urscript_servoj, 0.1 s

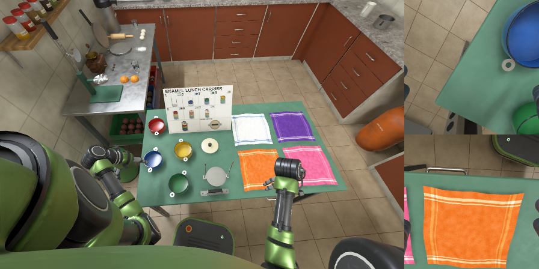R joints 3 -13 119 -35 -86 -122, 399 -299 1002, -1 0 -100, -42 91 0, 126, tips 0 -75 146, 12 74 147, -12 74 147. L joints 53 -8 108 41 -104 89, 329 431 962, -1 -1 -100, 68 -73 0, 126, tips 0 75 145, 12 -74 147, -12 -74 147. Torso joints 801. Base. Camera 101 18 1792, 52 11 -85, 21 -98 0
servoj([0.0557, -0.2348, 2.0808, -0.6040, -1.4928, -2.1260]) # right
rq_move(0) # right
set_thumb([0.000, -0.075, 0.146]) # right
set_index([0.012, 0.074, 0.147]) # right
set_middle([-0.012, 0.074, 0.147]) # right
servoj([0.9175, -0.1414, 1.8814, 0.7102, -1.8120, 1.5544]) # left
rq_move(0) # left
set_thumb([0.000, 0.075, 0.145]) # left
set_index([0.012, -0.074, 0.147]) # left
set_middle([-0.012, -0.074, 0.147]) # left
set_torso([0.801])
set_base([0.000, 0.000, 0.0000])

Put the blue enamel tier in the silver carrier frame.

servoj([0.0596, -0.2352, 2.0807, -0.6014, -1.4903, -2.1284]) # right
servoj([0.9159, -0.1440, 1.8852, 0.7097, -1.8111, 1.5555]) # left
set_base([0.010, 0.022, -0.0052])
